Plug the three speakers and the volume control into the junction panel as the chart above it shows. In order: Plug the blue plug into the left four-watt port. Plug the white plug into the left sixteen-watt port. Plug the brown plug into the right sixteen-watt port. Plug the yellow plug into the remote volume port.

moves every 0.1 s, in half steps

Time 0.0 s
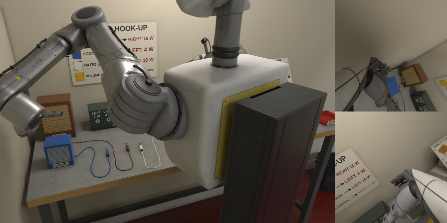C526 R520590552416550520529512595104t509490633i525612635m507613635r489613631e625612519 L397603442520540589590457499104t509510633i525388635m506387635r489387631e442530458

R499498497 L499500497
R499494497 L499496497
R500484496e497486501 L500484496e502486501
R500470496e498472499 L500470496e502472501
R500456496e497460501 L500458496e502460501
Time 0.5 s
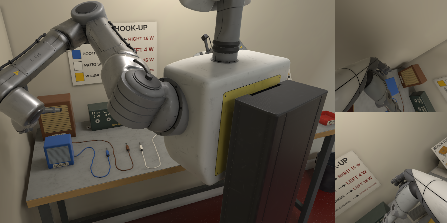C526 R520586552416550520529512595104t509490633i525612635m507613635r489613631e625608519 L397599442520540589590457499104t509510633i525388635m506387635r489387631e442527457

R500448496e494454506 L500450496e506454502
R499448497e496452507 L499448497e506454502
R499450497e495454504 L499452497e505456503
R499454497e497458501 L499456497e502458501
R499454497e497458501 L499456497e502458501
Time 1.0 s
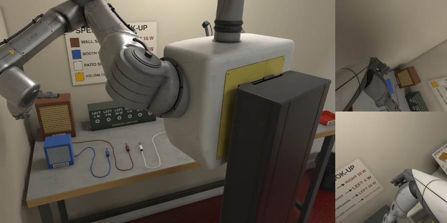C526 R520572552416550520529512595104t509490633i525612635m507613635r489613631e625596520 L397585442520540589590457499104t509510633i525388635m506387635r489387631e443514457

R500454496e497458501 L500458496e502460501
R500456496e497460501 L500458496e502460501
R500458496e497460501 L500460496e502462501
R499458497e497460501 L499460497e502462501
R499456497e497460501 L499458497e502460501
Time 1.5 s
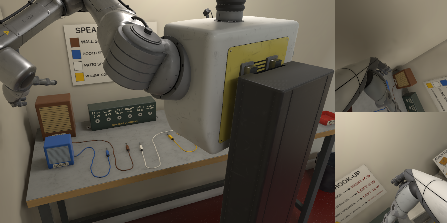C526 R520561552416550520529512595104t509490633i525612635m507613635r489613631e625585520 L397574442520540589590457499104t509510633i525388635m506387635r489387631e443503457

R500460496e498462499 L499460497e499462502
R500468496e502468494 L500468496e496468502
R500480496e500480496 L500482496e496482502
hold
hold
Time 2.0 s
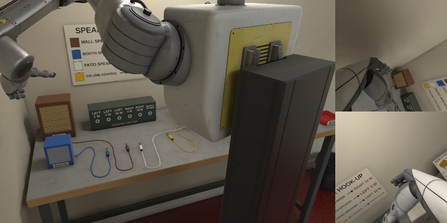C526 R520556552416550520529512595104t509490633i525612635m507613635r489613631e626578519 L397569442520540589590457499104t509510633i525388635m506387635r489387631e442496458

hold
L499498497
hold
B499497498
B497489490
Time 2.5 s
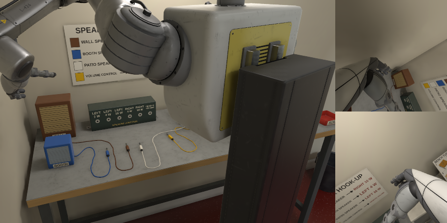C526 R521555552416550520530512595104t509490633i525612635m507613635r489613631e626578519 L397569442521540589590456499104t509510633i525388635m506387635r489387631e443496458

R501498498 B494477480
B491465469
B488455461
B486447455
B485443451
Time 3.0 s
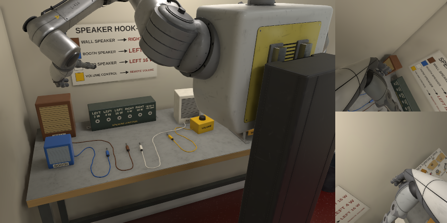C526 R564556563419550531542512590104t509490633i525612635m507613635r489613631e659578515 L427569471533540586589457486104t509510633i525388635m506387635r489387631e470496477

B484443449
B485445451
B486449455
B488456461
B491465469
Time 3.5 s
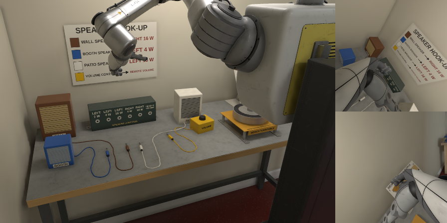C526 R619556567425550544556512582104t509490633i525612635m507613635r489613631e705578505 L468568499546540579586457472104t509510633i525388635m506387635r489387631e512496499

B494476480
B497489490
hold
hold
hold
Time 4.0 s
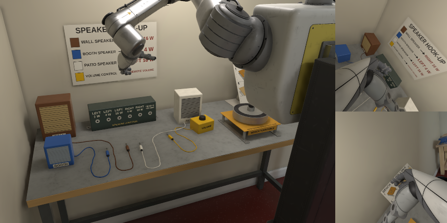C526 R625555567427550546559512580104t509490633i525612635m507613635r489613631e715578502 L472569503548540578585456470104t509510633i525388635m506387635r489387631e521497503

hold
hold
hold
R501498496
hold
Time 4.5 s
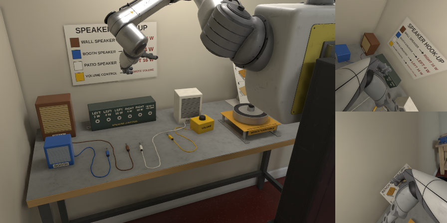C526 R627556567427550546559512580104t509490633i525612635m507613635r489613631e716578501 L474569503548540578585457470104t509510633i525388635m506387635r489387631e523496503

hold
hold
Li499500500m500504500
Li497500500m499525496r499517501
Li494500500m499554477r499546491
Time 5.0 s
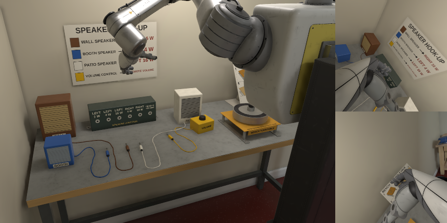C526 R627556567427550546559512580104t509490633i525612635m507613635r489613631e715578501 L474569503548540578585457470098t509510633i523387635m506403634r488396632e522496503

Li493500500m500557458r500566460
Lm501536454r501550443
Lm501514471r502523452
hold
Lm500502493r500500493
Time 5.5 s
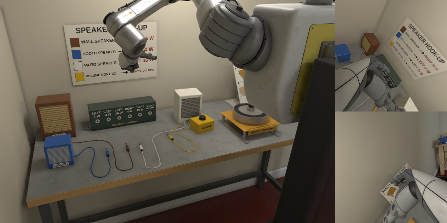C526 R626556567427550546559512580104t509490633i525612635m507613635r489613631e715578501 L474569503548540578585456470073t509510633i517389635m506453585r489457573e522496503

hold
hold
L493502494500498500500r500500499
L486508488500494500500e497516505
L480514483498492501500e494528507
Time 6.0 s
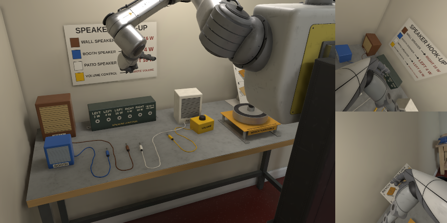C526 R627556567427550546559512580104t509490633i525612635m507613635r489613631e715578501 L472570502546541579586457472073t509510633i517389635m506453580r489457571e522497503

L473518477496490501500e490536508
L465520473496488501500e485544509
L461526466497484503500e483554510
L456528460497482505500e483564510
L452530453495482505500e481572510
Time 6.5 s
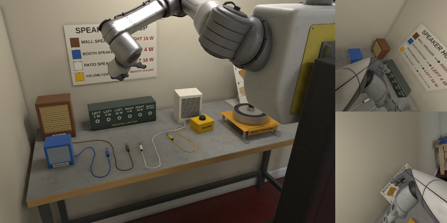C526 R626556567427550546559512580104t509490633i525612635m507613635r489613631e715578501 L462577494534545582590458485073t509510633i517389635m506453580r489457571e517510506

L449532448492480506500e480580505
L446532442492480508500e475588500
L446530435493480511500e476596498
L445530431493480513500e476606490
L446528427491482512500e479610487
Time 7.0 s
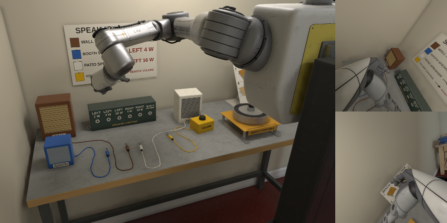C526 R626555567427550546559512580104t509490633i525612635m507613635r489613631e715578501 L446585479516554583594466504073t509510633i517389635m506453580r489457571e509535505

L449526424490484514500e481622477
L453522425490486516500e483622467
L458518426490488516500e488624458
L462516427488492516500e490626446
L470514431488498516500e491626434
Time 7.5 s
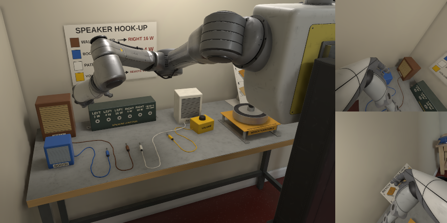C526 R626555567427550546559512580104t509490633i525612635m507613635r489613631e715578501 L433591459500564577597481516073t509510633i517389635m506453580r489457571e502568494

L477514435486500513500e498626425
L480518446491496502500e506622417
L481522467503482480500e514606419
L483528484513468464500e521586429
L487534493514460458500e526572434
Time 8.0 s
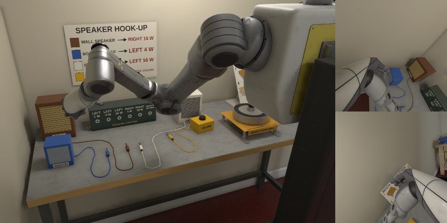C526 R626555567427550546559512580104t509490633i525612635m507613635r489613631e715578501 L428597450498565576589467530073t509510633i517389635m506453580r489457571e503597473

L489540493512456458500e528566435
L490546489510452459500e529564431
L493552488507450463500e532562428
R501498496 L497558485502448466500e535556426
L500564482499446469500e535552422
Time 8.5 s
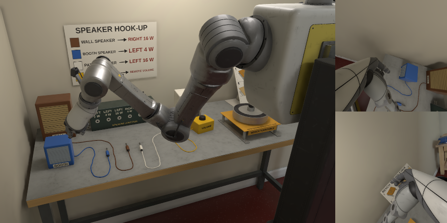C526 R626556567427550546559512580104t509490633i525612635m507613635r489613631e715578501 L426611448486564576551439561073t509510633i517389635m506453580r489457571e510614454

L501568478496450476500e538552411
L497566479490460491500e542550395
L497566481487472503500e547544384
L504568484488482507500e549536384
L508566494489498510500e546526388
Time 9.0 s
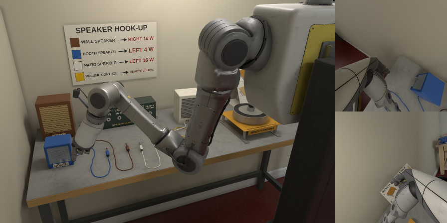C526 R626556567427550546559512580104t509490633i525612635m507613635r489613631e715578501 L425630443468572562529445578073t509510633i517389635m506453580r489457571e521626425

L504546519488528522500e539516390
L501520548488560534500e531508398
L505504563486578540500e524502411
L517500564486578540500e522498419
L528502560489572536500e520496425
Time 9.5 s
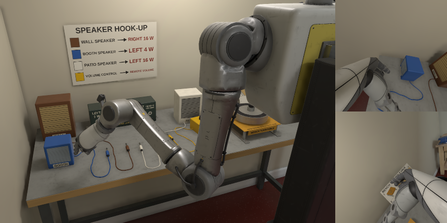C526 R626556567427550546559512580104t509490633i525612635m507613635r489613631e715578501 L429636457483573566580471552073t509510633i517389635m506453580r489457571e528628399

L536506554492564531500
L541506545495556530500
L540504537496548526500
L540504530499542522500
L535504525500534518500
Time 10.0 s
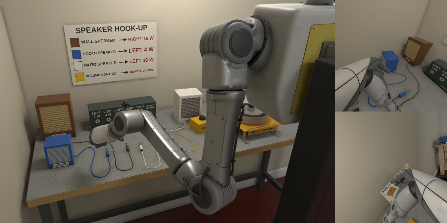C526 R626556567427550546559512580104t509490633i525612635m507613635r489613631e715578501 L441639467497574567599494512073t509510633i517389635m506453580r489457571e533626384

L529504517501526513500
L522502512500520510500
L515500508501512506500
L506498501501506502500
hold
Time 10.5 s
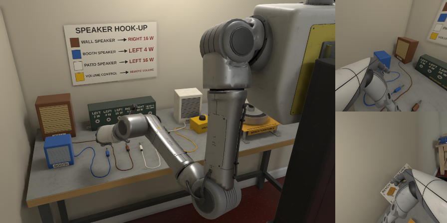C526 R626556567427550546559512580104t509490633i525612635m507613635r489613631e715578501 L446640470501574567600500499073t509510633i517389635m506453580r489457571e534625378

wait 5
L499498498
hold
hold
hold
L498504501498498500500t501495501i499504501
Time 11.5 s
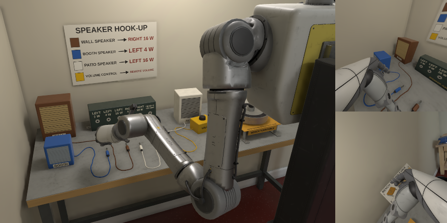C526 R626556567427550546559512580104t509490633i525612635m507613635r489613631e715578501 L445639470501574567600500499072t509510633i517389635m506453580r489457571e534625378

L497510505494496499500t501491501i499507501e491502510
L494514509490494500500t502489500i500509500e485502513
L491516512490492500500t502489500i500507499e481504518
L488518514490490498500t502490499e480506522
L491518512488490497500t502490496i500504499e480506522
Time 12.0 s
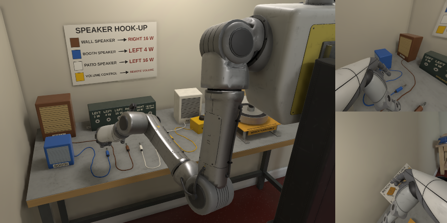C526 R626556567427550546559512580104t509490633i525612635m507613635r489613631e715578501 L444643473497579561600499506051t511495634i516402636m506453580r489457571e530626382

L491518512488492497500t502490493i500507497e478504521
L490518514490492498500t503490490i500510493e478502521
L489518512490492500500t502490492i500510490e476502521
L491518512488492499500t502490495i500510491e476502521
L491520512488492497500t501493498i500510495e474502522
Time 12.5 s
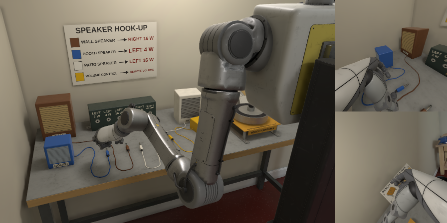C526 R626556567427550546559512580104t509490633i525612635m507613635r489613631e715578501 L441649477494586551599498514026t515477623i516418625m506453580r489457571e525626388

L490518514490492498500i501510498e473500524
L490518514488492499500t500498500i501506500e474500522
L490518514488490499500t501498500i501505500e472500524
L491518512490490498500t500497500i500504500e472498524
L489516512490492498500t500498500e473498524
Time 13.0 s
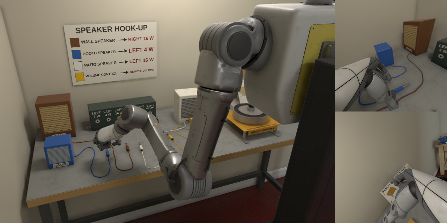C526 R626556567427550546559512580104t509490633i525612635m507613635r489613631e715578501 L438655481492591542597499523017t516473622i518427624m506453580r489457571e518626393

L491518512488492497500t500496499i501510497m500500499r500500499e478500530
L491518512488492499500t500499500i500501500m500499500r501500500
L491520512488492499500t500497499i500502499
L493522511490492498500t500499500i499496501r500500501
L496524509492494498500m500500501
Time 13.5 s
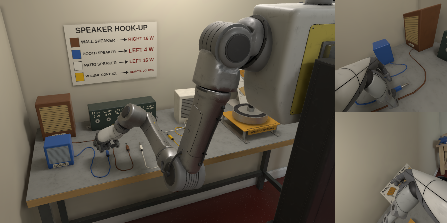C526 R626556567427550546559512580104t509490633i525612635m507613635r489613631e715578501 L436660484490594532596500529013t516471622i518430623m507453580r490457571e514626402

L495526505494496499500
L497530503
L498530500t500499500i500502500
L500524498t501496500i501505500
L500516498
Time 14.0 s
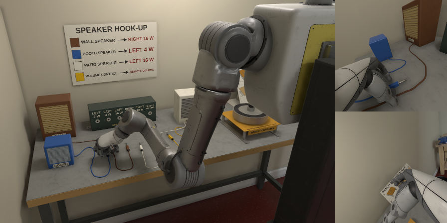C526 R626556567427550546559512580104t509490633i525612635m507613635r489613631e715578501 L435668485490595529595500531010t517468622i518431624m507453580r489457572e514627405

Lt501496500i501505500
Lt500496500i500505500
L500500498t500496500i500505500
Lt500496501i500505500
L499502498t501496501i501505500
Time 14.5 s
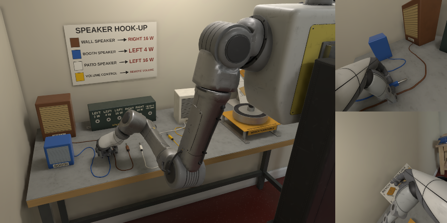C526 R626556567427550546559512580104t509490633i525612635m507613635r489613631e715578501 L435669485490595529595500531001t517463622i519438624m507453580r489457572e515627405

L499502498t501496500i501505500
Lt501495498i501505497r500500499
Lm500500498r500500498
Lt501493498i501506497
Lm500500497r500500498
L500498498t501494499
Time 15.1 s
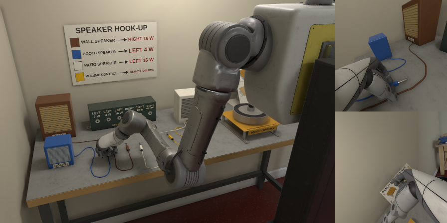C526 R626556567427550546559512580104t509490633i525612635m507613635r489613631e715578501 L435669485490595529595500531000t518461622i520439624m507453578r489457570e515627405

L500488500
L499474504
L498454516500498500500e485496519
L498442533t501492497i501507497m500500499r500499499e479494534
L496452559500496500500e479492561
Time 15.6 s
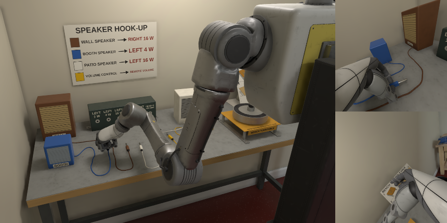C526 R626555567427550546559512580104t509490633i525612635m507613635r489613631e715578501 L435661489490595529595500532000t518461623i520439624m507453577r489456569e512626409

L495468579502496500500t501491496i501508496r500499498e480490582
L496484592502494500500t501490496i501509496m500500499e483486588
L498494594500494500500e482482590
L494500593500494500500t502488496i502510495m500500499
L488502590502496500500
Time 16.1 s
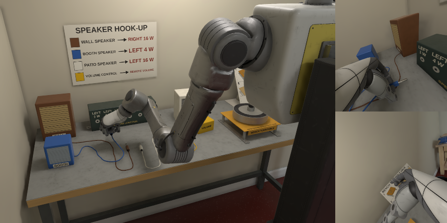C526 R626556567427550546559512580104t509490633i525612635m507613635r489613631e715578501 L434657513489595529593500537000t518461623i519440624m507453575r489455567e508622432

L483502576502498500500t502487495i502512494m500500499r500500499
L483500560502498500500t502486494m500500499
L486500540t502486494i502514493
L490500522t502485493i502514492m500500499r500500499
Lt502484493i501515492m500500499
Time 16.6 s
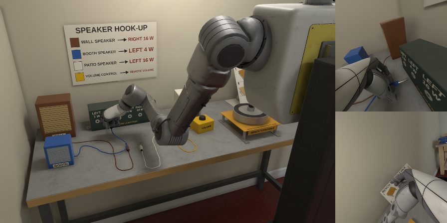C526 R626556567427550546559512580104t509490633i525612635m507613635r489613631e716578501 L431658528488595530592500538000t518461623i522440624m507453574r489455566e505616446

L498498500t502483492i500515491m500499497r500499498
Lt502484493i502514492m500500497r500499497
Lt502484493m500500497
Lm500500497r500499497
Lt503484493i503514493
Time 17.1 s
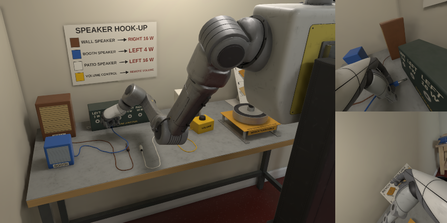C526 R627556567427550546559512580104t509490633i525612635m507613635r489613631e716578501 L431658529488595530592500538000t518461623i519440624m507453570r489454562e505616446

hold
Lt503484493m500499499
hold
hold
hold
hold
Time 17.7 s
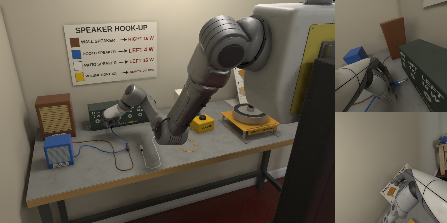C526 R626556567427550546559512580104t509490633i525612635m507613635r489613631e716578501 L431658528488595530592500538000t518461623i521440624m507451568r489454561e505616446

L498498500
L497498503498498500500
L494496507
L494496509496498499500
L494496509496498499500
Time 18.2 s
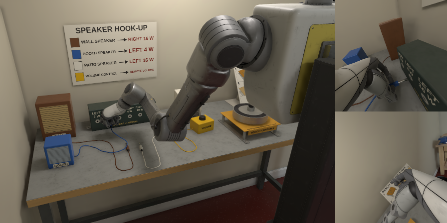C526 R626556567427550546559512580104t509490633i525612635m507613635r489613631e716578501 L430657530488595528592500540000t518461623i521440624m507451568r489454561e504614449

L494496509496496499500
L496496507497494497500
L498496508497496497500
L499498506496498499500
L497498505
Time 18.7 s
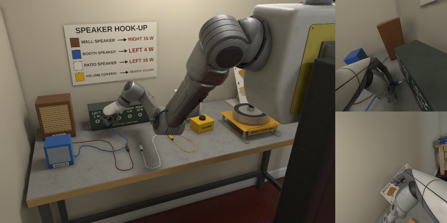C526 R626556567427550546559512580104t509490633i525612635m507613635r489613631e716578501 L429657533488596524590501543000t518461623i521440624m507451568r489454561e502611454

L496498507
L496498507
L496498507
L497498505
Lt504483492i501515492r500500499
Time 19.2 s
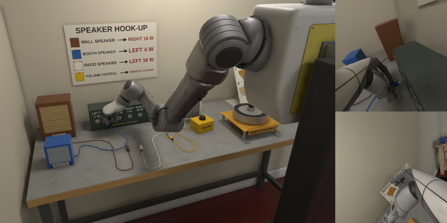C526 R627556567427550546559512580104t509490633i525612635m507613635r489613631e716578501 L428657535488596524590501543000t518461623i521440624m507451568r489454561e502609457

Lt505480490i502518489
Lt505476488i503521487
Lt506473486i505523485
L498498500t506472485i505524484
Lt506470483i506526482
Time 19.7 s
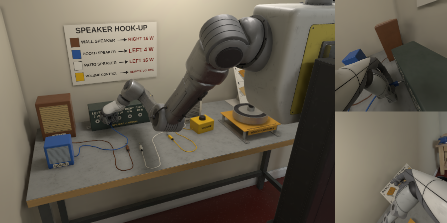C526 R627556567427550546559512580104t509490633i525612635m507613635r489613631e716578501 L428657535488596524591501543000t518461623i519440624m507451568r489454560e502609457

Lt507468482i507527480
hold
Lm500500499
L498500500
L498500501
hold
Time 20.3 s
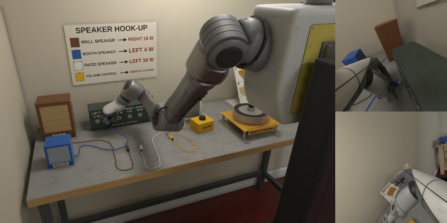C526 R627556567427550546559512580104t509490633i525612635m507613635r489613631e716578501 L428657535488596524591501543000t518461623i519440624m507451567r489454560e502609457

L497498503
L495500503
L495500503
L497498505
L496498507
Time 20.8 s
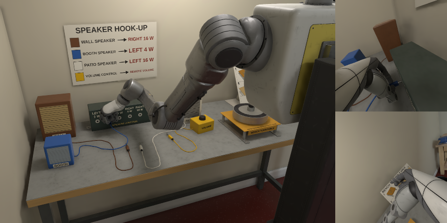C526 R627556567427550546559512580104t509490633i525612635m507613635r489613631e716578501 L427657537488596524590501543000t518461623i519440624m507451567r489454560e501608459

L493498511
L493498513
L492498517
L489498520
L488498522t504469483i507529479
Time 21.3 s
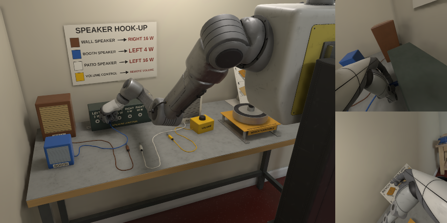C526 R627555567427550546559512580104t509490633i525612635m507613635r489613631e715578501 L426657539488596523590501543000t518461623i519440624m507451567r489454560e500605462

L491498518t504469483
L492498515t504469483
Lt504469483
Lt504469483i507528479
Lt504469483
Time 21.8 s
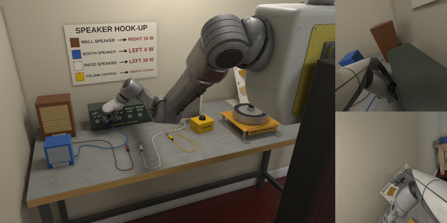C526 R627555566427550546559512580104t509490633i525612635m507613635r489613631e715578501 L426657540488597523590501543000t518461622i519440624m507451567r489454560e500604463

Lt504469483
L493498513t502482492i504517490
L496498509t500498499i500502499
L497498505t500501500i500499500
L498500501
L501500496t500501500i500499500
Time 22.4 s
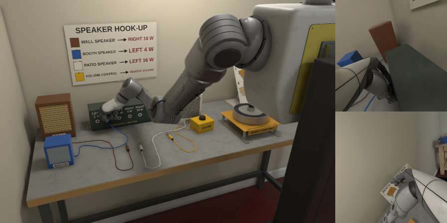C526 R626556567427550546559512580104t509490633i525612635m507613635r489613631e715578501 L426657541488596524591501542001t518463622i519438624m507451567r489454560e500604463

L504500493t500501500
L504494491t499505500i499496500
L503484488t499508500i499491499m500501506r500502505
L508470483i499490499
L520454470t499504500i499494500m500499508r500500507
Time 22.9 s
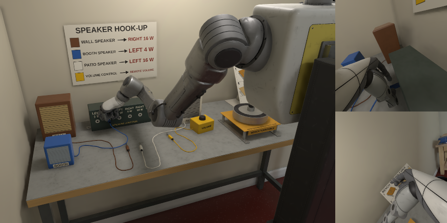C526 R626556567427550546559512580104t509490633i525612635m507613635r489613631e716578501 L427652538488596524591501542013t516470622i518429623m507453573r489456564e501606461

L536454455504502501500t500501500m500500507r500501506e516538450
L555470435510504502500r500501506e522554417
L568490424513506505500i500501500m500501504e528560394
L573504421517506506500e528554383
L574512423517506506500e525544381
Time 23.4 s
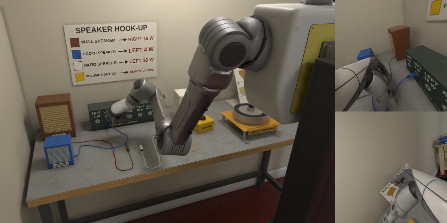C526 R627555567427550546559512580104t509490633i525612635m507613635r489613631e716578501 L443647521485592535592500539013t516470622i518428624m507453580r489456571e507620437

L574514423517506504500e537538383
L574514423517508504500e537528383
L574514423517508506500e529518380
L574516423517508506500e535510381
L574516423517508506500e551504385
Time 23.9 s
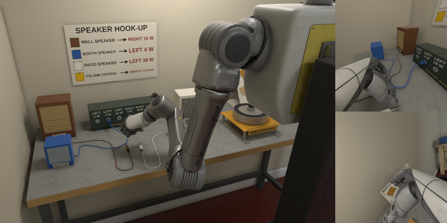C526 R626556567427550546559512580104t509490633i525612635m507613635r489613631e715578501 L462651501483585550594500533013t516470622i518428624m507453580r489456571e516627404

L574520425517506506500e558498389
L569528428517506504500
L558532440516506504500
L542530455512506503500
L524522471
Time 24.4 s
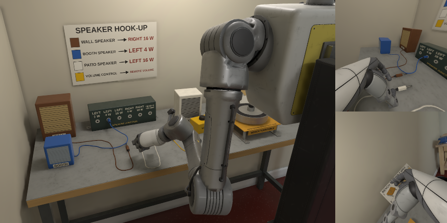C526 R627556567427550546559512580104t509490633i525612635m507613635r489613631e715578501 L477657486482577561596500528013t516470622i518428624m507453580r489456571e530625378

L509510488502502500500
L501504496
hold
hold
L494500509494500499500e485504519
